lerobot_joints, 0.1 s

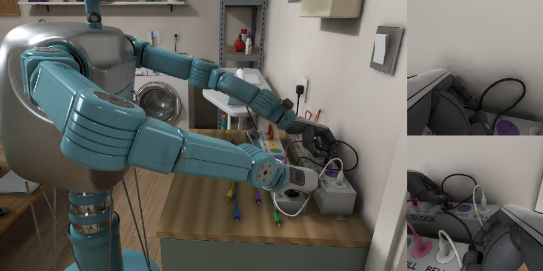R joints 94 53 -109 90 -93 10 -123, 619 -197 49, 7 70 -71, 100 -9 1, 8, tips 17 31 107, 18 63 108, 6 43 74. L joints 87 -5 -90 48 29 -43 123, 725 -98 82, 35 -63 -70, -88 -47 -2, 1, tips 24 -34 107, 19 -55 108, 7 -45 63. Torso joints 245. Base. Camera 445 -842 436, -7 93 -37, 100 7 0
{"right_j1.pos": 93.8, "right_j2.pos": 53.5, "right_j3.pos": -108.7, "right_j4.pos": 89.6, "right_j5.pos": -93.0, "right_j6.pos": 10.4, "right_j7.pos": -122.8, "right_grip.pos": 8, "right_thumb_x.pos": 17.4, "right_thumb_y.pos": 30.6, "right_thumb_z.pos": 106.6, "right_index_x.pos": 17.7, "right_index_y.pos": 63.0, "right_index_z.pos": 107.5, "right_middle_x.pos": 6.2, "right_middle_y.pos": 43.5, "right_middle_z.pos": 74.2, "left_j1.pos": 86.5, "left_j2.pos": -4.8, "left_j3.pos": -90.4, "left_j4.pos": 47.7, "left_j5.pos": 29.3, "left_j6.pos": -43.1, "left_j7.pos": 123.3, "left_grip.pos": 1, "left_thumb_x.pos": 23.6, "left_thumb_y.pos": -34.2, "left_thumb_z.pos": 107.5, "left_index_x.pos": 18.6, "left_index_y.pos": -55.4, "left_index_z.pos": 108.0, "left_middle_x.pos": 6.6, "left_middle_y.pos": -44.6, "left_middle_z.pos": 63.0, "t1.pos": 245.1, "forward.pos": 0.0, "left.pos": 0.0, "turn_left.pos": 0.0}

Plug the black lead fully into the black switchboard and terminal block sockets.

{"right_j1.pos": 93.8, "right_j2.pos": 53.3, "right_j3.pos": -108.6, "right_j4.pos": 89.2, "right_j5.pos": -92.0, "right_j6.pos": 10.5, "right_j7.pos": -123.8, "right_grip.pos": 8, "right_thumb_x.pos": 17.3, "right_thumb_y.pos": 30.9, "right_thumb_z.pos": 106.5, "right_index_x.pos": 17.6, "right_index_y.pos": 62.8, "right_index_z.pos": 107.4, "right_middle_x.pos": 6.1, "right_middle_y.pos": 43.6, "right_middle_z.pos": 74.5, "left_j1.pos": 85.5, "left_j2.pos": -5.4, "left_j3.pos": -90.8, "left_j4.pos": 46.2, "left_j5.pos": 29.1, "left_j6.pos": -42.3, "left_j7.pos": 123.2, "left_grip.pos": 0, "left_thumb_x.pos": 21.9, "left_thumb_y.pos": -61.1, "left_thumb_z.pos": 87.5, "left_index_x.pos": 24.7, "left_index_y.pos": -31.5, "left_index_z.pos": 89.9, "left_middle_x.pos": 6.6, "left_middle_y.pos": -44.6, "left_middle_z.pos": 63.0, "t1.pos": 244.6, "forward.pos": 0.0, "left.pos": 0.0, "turn_left.pos": 0.0}
